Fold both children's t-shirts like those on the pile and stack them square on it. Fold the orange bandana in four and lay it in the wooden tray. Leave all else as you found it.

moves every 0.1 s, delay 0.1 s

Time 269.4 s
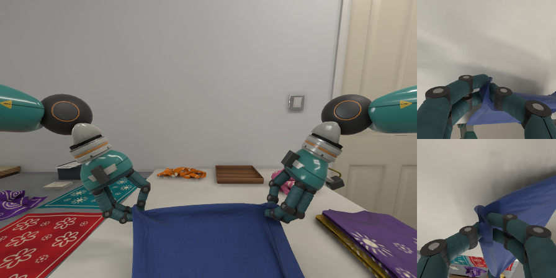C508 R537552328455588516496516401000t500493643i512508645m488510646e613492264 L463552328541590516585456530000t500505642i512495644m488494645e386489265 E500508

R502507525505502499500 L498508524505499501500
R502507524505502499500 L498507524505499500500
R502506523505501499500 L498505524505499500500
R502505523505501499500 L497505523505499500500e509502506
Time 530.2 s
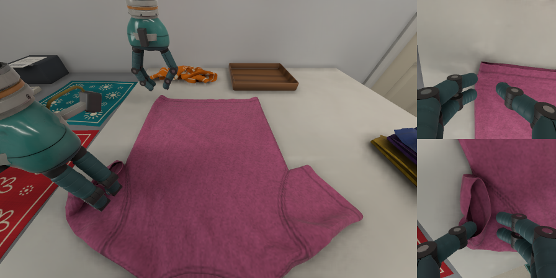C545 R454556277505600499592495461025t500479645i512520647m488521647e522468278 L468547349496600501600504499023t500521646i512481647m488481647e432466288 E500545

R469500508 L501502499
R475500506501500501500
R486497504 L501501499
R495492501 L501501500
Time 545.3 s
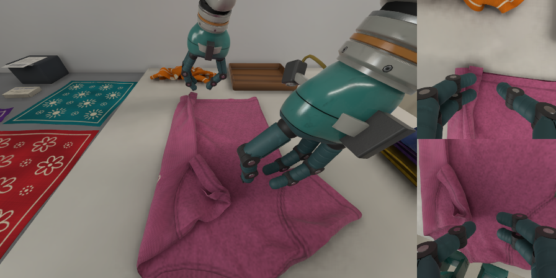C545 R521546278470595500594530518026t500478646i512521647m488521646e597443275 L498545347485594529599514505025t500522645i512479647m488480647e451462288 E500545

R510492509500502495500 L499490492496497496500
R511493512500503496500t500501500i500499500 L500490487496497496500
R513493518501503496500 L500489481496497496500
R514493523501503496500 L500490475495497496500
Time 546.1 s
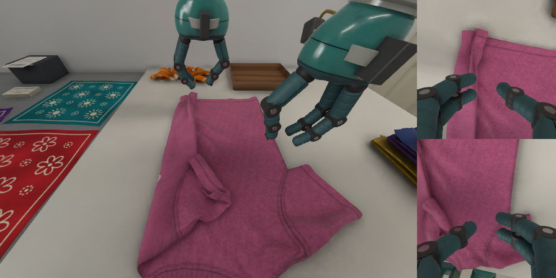C545 R532539294482598503598518510025t500479646i512520646m488521646e600438272 L498536330494598517599503513025t500522645i512479647m488480647e439452288 E500545

R513496539502504496500i500500501m500499500e493499503 L500495459494496495500
R510497538501503496500i500499500 L501497460494496495500
R507499534501503496500i500501500 L506500460495495496500
R503499531501503496500i500500499m500499500 L514500461496494497500
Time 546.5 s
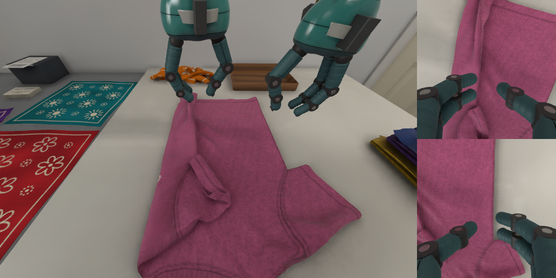C545 R538538311488599506599511505024t500480645i512520647m488520646e597439273 L498534312500600509598498519025t500522645i512480646m488480647e431448286 E500545

R501500528500502496500 L524501460496494498500
R500502526499501497500 L532503459496494498500t500499500m500501500
R499503525499501497500 L537503462496495498500
R499503524499501497500 L538503467497495498500
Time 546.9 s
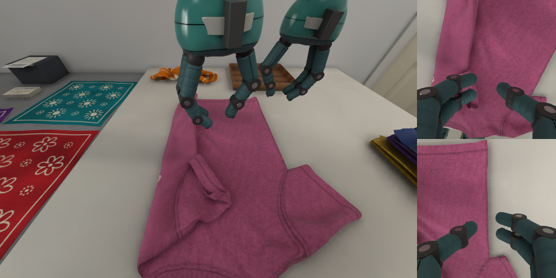C545 R539538324494600505600506502023t500480645i512520646m488520646e591442278 L507534293503600504596496528025t500522645i512480646m488480647e436448287 E500545

R498503522 L537503474497495498500e535503500
R498504520500500498500i500501500 L535504480497495499500
R498505519499500497500t500504499i500498500m500498500 L532505486498496500500
R497505518499501498500t500501500i500499500m500499500 L530506491499497501500
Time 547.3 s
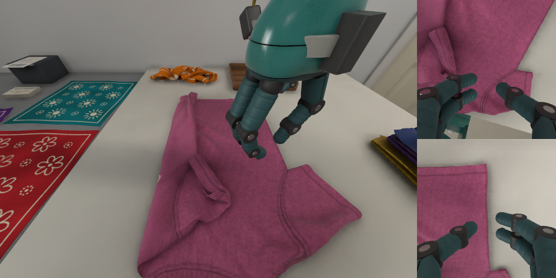C545 R539539333497600504600503501023t500480645i512520646m488520646e585447281 L523536281505600500593496536024t500521645i512480646m488481647e451449287 E500545

R496506516499501498500t500503499m500498500 L528507494500498502500
R496506515t500498500m500501500 L527508495500498502500
R496506513500500498500m500501500 L525508495500498502500
R496506512500501498500 L524509496500498502500
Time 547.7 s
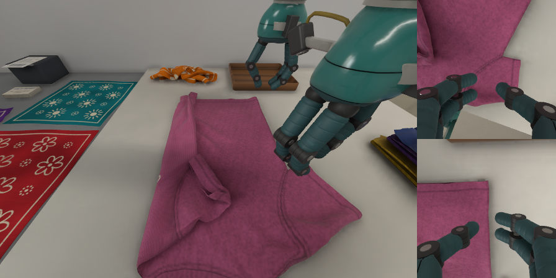C545 R537542341501600501600499500020t500481645i512519646m488518646e575454285 L537539277502600499592499540023t500521645i512480646m488481647e468454283 E500545

R494505512500501498500 L523509497500499502500
R495506510499500498500 L523510498500499501500
R495506510 L522510499500498501500
R495506509500500499500 L520509500
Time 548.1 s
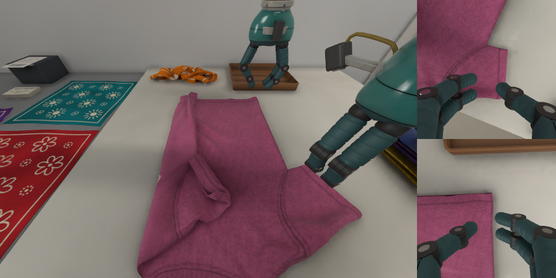C545 R535545346504600500600496499022t500480645i512519646m488519646e568460287 L547543275499600498591502542023t500521645i512480646m488481647e479460279 E500545

R496503505500501499500 L512505500500499501500
hold
L500500500
hold
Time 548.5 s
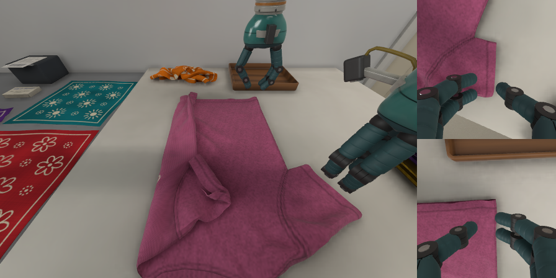C545 R534546348504600500600496498022t500480645i512519646m488519646e565461287 L552545275497600498590504543023t500521645i512480646m488481647e483462277 E500545

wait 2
R500501500 L500499501
R500502500 L500498501
hold
L500499500
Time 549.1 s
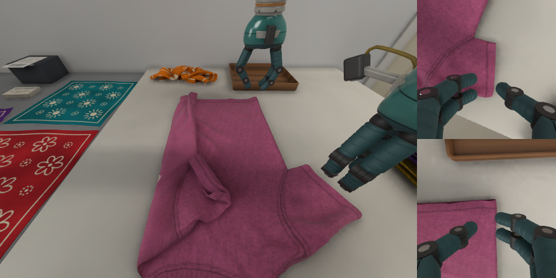C545 R534546348504600500600496498022t500480645i512519646m488519646e565461287 L552545275497600498590503543023t500521645i512480646m488481647e482461277 E500545

hold
hold
R499508500 L498509496
R498516500500499500500i500501500 L496517492500501500500
R498519500t500503499i500498499m500497499 L496521490
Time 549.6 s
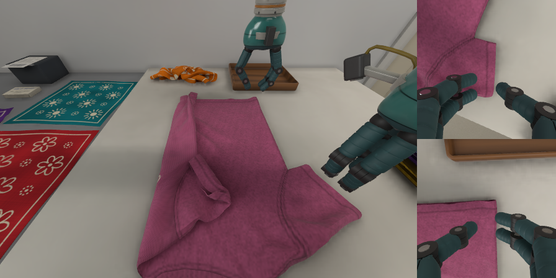C545 R534547348504600500600496498022t500480645i512519646m488519646e565463287 L551546275497600498590503543023t500521645i512480646m488481647e482462277 E500545

R498516500t500499500i500501500m500501500 L497518491
R498510500t500504499i500497500m500497499 L498511493
R499503500t500509497i500494498m500494498 L499504497501500500500
Rt500513495i500491497m500490497
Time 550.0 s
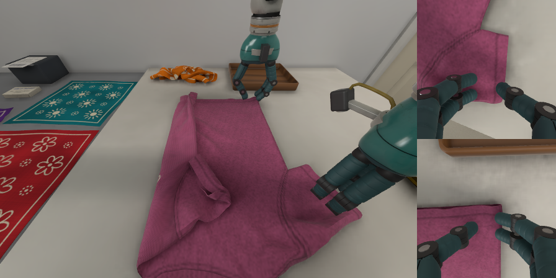C545 R533554348505600500600495499021t500481645i512519646m488518646e563467287 L550553271497600498590503542023t500521645i512480646m488481647e482465277 E500545

Rt500497501i500502501m500502501 L500500500
R500501500
R500503500t500491504 L500502500
R500505500 L500505500
